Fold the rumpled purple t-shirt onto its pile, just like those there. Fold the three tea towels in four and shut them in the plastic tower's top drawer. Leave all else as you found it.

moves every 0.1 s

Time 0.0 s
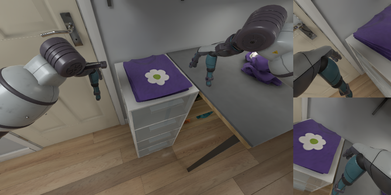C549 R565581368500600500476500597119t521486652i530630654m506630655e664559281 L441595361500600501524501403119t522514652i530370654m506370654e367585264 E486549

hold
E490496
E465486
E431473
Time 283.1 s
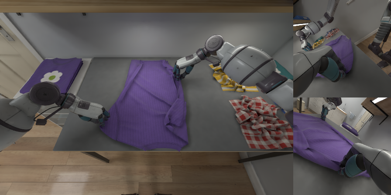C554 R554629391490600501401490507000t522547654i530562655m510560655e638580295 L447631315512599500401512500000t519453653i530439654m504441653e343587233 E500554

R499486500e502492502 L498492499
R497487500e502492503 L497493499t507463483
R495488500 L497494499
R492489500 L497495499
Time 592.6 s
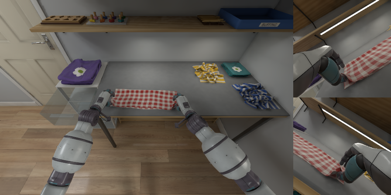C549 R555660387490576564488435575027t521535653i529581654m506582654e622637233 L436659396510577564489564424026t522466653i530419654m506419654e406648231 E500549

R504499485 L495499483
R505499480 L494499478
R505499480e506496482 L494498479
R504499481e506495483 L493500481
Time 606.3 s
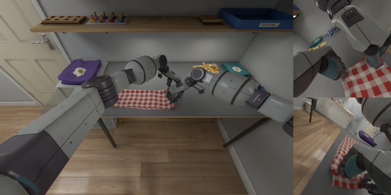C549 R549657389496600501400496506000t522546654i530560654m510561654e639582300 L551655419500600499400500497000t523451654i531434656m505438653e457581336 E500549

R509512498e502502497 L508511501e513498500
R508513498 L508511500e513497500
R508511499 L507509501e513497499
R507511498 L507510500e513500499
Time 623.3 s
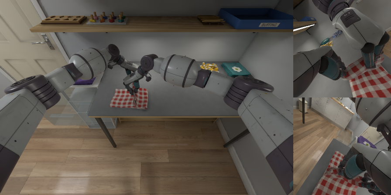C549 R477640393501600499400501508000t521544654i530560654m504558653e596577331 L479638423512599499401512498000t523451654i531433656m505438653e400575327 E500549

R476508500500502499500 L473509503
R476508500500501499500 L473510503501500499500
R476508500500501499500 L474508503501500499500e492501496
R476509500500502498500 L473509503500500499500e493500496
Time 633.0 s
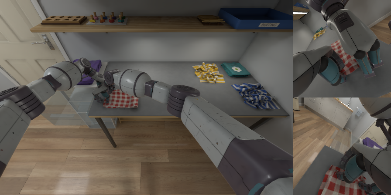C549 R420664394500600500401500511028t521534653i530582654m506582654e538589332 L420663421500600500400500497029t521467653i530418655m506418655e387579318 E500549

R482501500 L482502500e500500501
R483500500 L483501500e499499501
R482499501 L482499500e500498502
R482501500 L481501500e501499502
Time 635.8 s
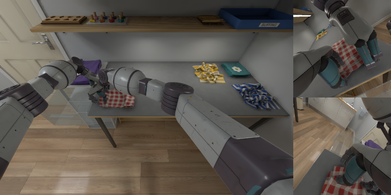C549 R416662392503600500400503507053t521521653i530595655m506595654e532586333 L410662422504600500400504497054t521479653i530405655m506405655e390578320 E500549

R500509500499500499500 L501507499
R500509500 L500507500
R499508500 L499507500
L499505500
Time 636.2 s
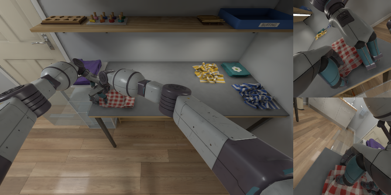C549 R416665393504600499400504507054t521520653i530595654m506595654e530587332 L410664422504600500400504497053t521479653i530405655m506405655e392580321 E500549

hold
L500504500
Lt501501500
Rt501501500
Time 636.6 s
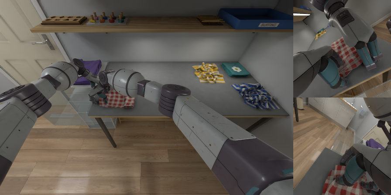C549 R415665393504600499400504507054t521520653i530595654m506595654e529587332 L410664422503600500400503497054t521479653i530405655m506405655e391580321 E500549

R501504500t501505500i500498500m500498500 Lt501497500i500503500m500503500
Rt501507500i500496500m500496500 L501504500t501495500i500505500m500505500
R502504500t501506500m500496500 L502504500i500505500m500505500
R503504500t501501500i500495500m500496500 L503504500i500506500m500505500
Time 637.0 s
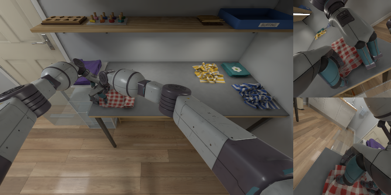C549 R416665393504600499400504507049t520522653i530593654m506591654e530587332 L410664422503600500400503497049t521479653i530409655m506409655e391580321 E500549

R503504501i500496500m500496500 L503504501i500506500m500505500
R502504501i500496500m500496500 L503504501t501495500i500506500m500505500
R503505501i500496500m500496500 L503504500i500506500m500505500
R504505501i500495500m500496500 L503504500t500494500i500506500m500505500
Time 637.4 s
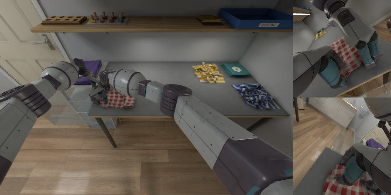C549 R417665393504600500400504507044t520523653i530589654m506586654e531588332 L411664422503600500400503497043t521478653i530415655m506415655e391580321 E500549

R504505501m500496500 L503504500i500507500m500505500
R504505501i500495500m500496500 L504504500t500493500i500507500m500506500
R504505501i500495500m500496500 Lt500493500i500507500m500506500
R505505500i500495500m500496500 L503504501t501492500i500507500m500506500
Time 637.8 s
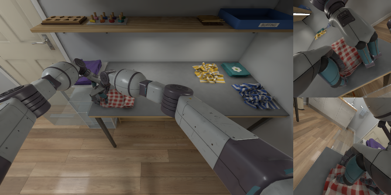C549 R417665393504600500400504507038t520525653i529585655m506581654e532588332 L412664422503600500400503497033t521476654i530423655m506422655e391580321 E500549

R505505500i500494500m500496500 L503505501t501492499i500508499m500506499
R505505501i500494500m500496500 L504505500t500491499i500508499m500506499
R505505501i500494499m500496500 L504505500t500491499i500508499m500505500
R505505501i500493499m500496500 L503505500i500506500m500504501
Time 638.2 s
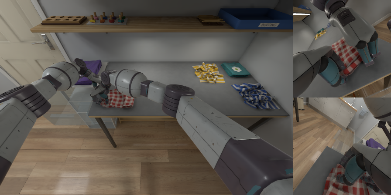C549 R418665392504600499400504507032t520525653i529579655m506576654e534588333 L413664422503600500400503497020t521471653i530431655m506429654e391580321 E500549

R504505501m500496500 L503505500t500492500i500506500m500505500
R504505501i500496500m500496500 L503505500t500492500i500507499m500506500
R504504501i500497500m500496500 L503505501t500492500m500506500
R505504501i500497500m500495500 L504505501t500490499m500506499
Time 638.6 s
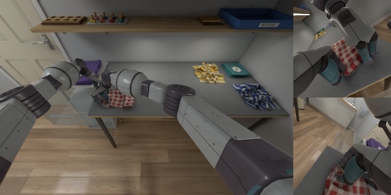C548 R420665392504600500400504507025t521527653i529573654m506572654e535588333 L414664422503600500400503497011t521467654i530438655m506434655e391580321 E500549

Ri500496500m500495500 Lt500489499m500505499
Rm500495500 Lt500489499
Ri500496501m500495500 Lt500489499
Ri500496500m500494499 Lt500491498i500503499
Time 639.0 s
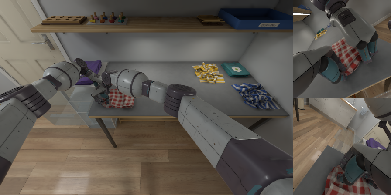C549 R420665392504600500400504507021t520527653i529569655m506567655e535588333 L414664422503600500400503497005t522463655i530438655m505438655e391580321 E500549

R503505501500500500500i500495500m500494499 Lt501477493i499512495m501507497
Ri500493499m500495499 Lt503463486i498521490m501512494
Lt504457482i498526487m502514493
Rt502513499i500494498m500496498
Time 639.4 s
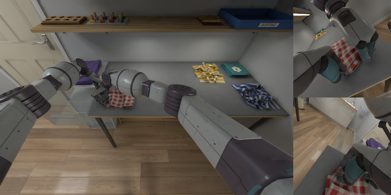C549 R420665392504600500400504507016t520526653i529562654m506563655e536588333 L415664422503600500400503497000t522459654i530439654m504442653e391580321 E500549

Rt503528494i500487494m501492496 L500505501500500499500t504459482m503510494
Rt505541487i499479489m501487493 Lt504459482
Rt505536487i498481490m501488494
Ri498481490
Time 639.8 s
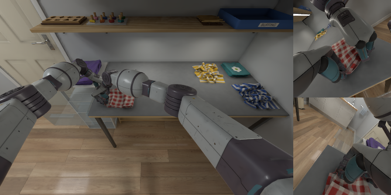C549 R420665392504600500400504507000t520538652i530556652m506560654e536588333 L415664422504600500400503498000t522459654i529439654m504442653e391580321 E500549

Rt505535487i498480490 Lt504459482
Rt505536486
hold
R500504501t505537486i498480489 L500504501
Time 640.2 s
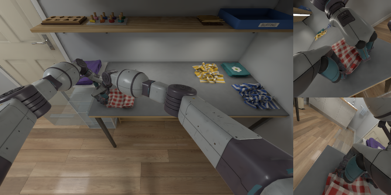C549 R420665392504600500400504507000t520538652i530556653m507560654e536588333 L415664422504600500400504497000t522459654i529439654m504442653e391580321 E500549

R500500501 L501500501
R501496501 L501496501
R502492501 L501492501
R503489500 L501489500
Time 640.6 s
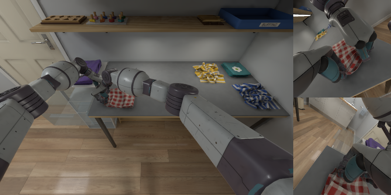C549 R421663392504600500400504507000t520539652i530557653m507560654e537587333 L415662421504600500400504497000t522458654i529439654m504442653e389580319 E500549

R505488499500500501500e510493505 L505487499500500500500e493492499
R507488499 L508487499500500501500
R508486499500500501500 L509486500
R508486499499500502500 L509487500500500501500
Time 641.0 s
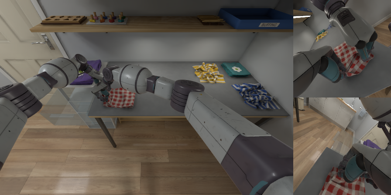C549 R424657392503600500400503507000t520539652i530557653m507560654e543585335 L418656421502600500400502497000t522458654i529439654m504442653e386577318 E500549

R507487499 L509487500500500501500
R508487499500500501500 L510487500499500501500
R508487499500500501500 L509486500499500501500
R507488499 L509487500500500501500
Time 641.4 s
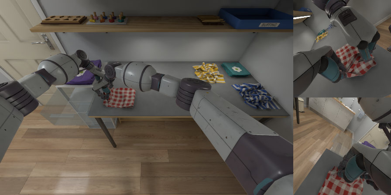C549 R427650392501600500400501507000t520539652i530557653m507560654e548583336 L422649422501600500400500497000t522458654i529439654m504442653e384574318 E500549

R505493500499500501500 L505493499
hold
R500501500 L499501500
R499500500500500500500
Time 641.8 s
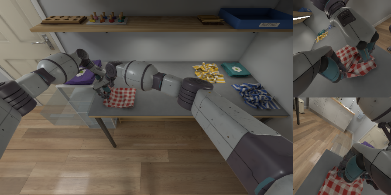C549 R428649392500600500400500507000t520539652i530557653m507560654e550583336 L423648421500600500400500497000t522458654i529439654m504442653e383573317 E500549

R500500500
hold
hold
hold
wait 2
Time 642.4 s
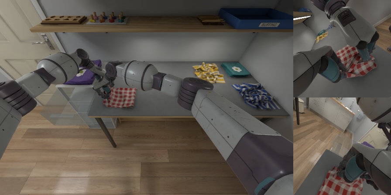C549 R428649392500600500400500507000t520539652i530557653m507560654e550583336 L423648421500600500400500497000t522458654i529439654m504442653e383573318 E500549

hold
R508490499 L509490500
R515480499 L517480500
R520474499e524486505 L521474500e497487503
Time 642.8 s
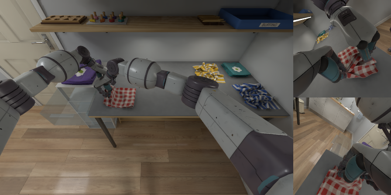C549 R432643392500600501400500507000t520539652i530557653m507560654e555581337 L428642422500600500400500497000t522458654i529439654m504442653e383572317 E500549

R519476497e522487505 L522476499
R519477498t505537485e522489504 L521477499
R518477499e521490503 L520477500
R518476499e520488502 L519475501
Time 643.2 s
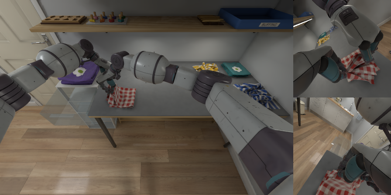C549 R440633391500600501400500507000t520539652i530557653m507560654e564576339 L437632421500600500400500497000t522458654i529439654m504442653e381567318 E500549

R519477499 L521476500
R525480499 L526480500
R531486499 L532486499
R534488500 L534488500
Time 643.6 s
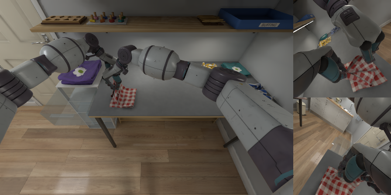C549 R451625391500600501400500507000t520539652i530557653m507560654e575573339 L449624421500600500400500497000t522458654i529439654m504442653e384565321 E500549

R534487501 L534487501e511493509
R534487500 L533487501e512492510
R534487499 L534486500500500500500
R534488499e529493494 L534489498
